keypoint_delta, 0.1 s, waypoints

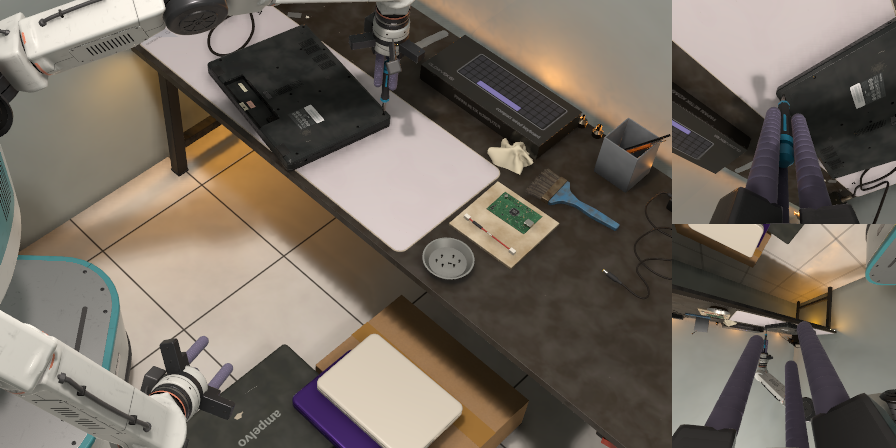R -162 1423 860, 23 57 79, -70 66 -27, 48. L 136 1456 1526, 0 100 0, -97 0 -26, 17. Camera 1582, 2 78 62, 100 -3 0

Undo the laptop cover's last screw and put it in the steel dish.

R499499501500500500500500500 L499500502516500512484500487
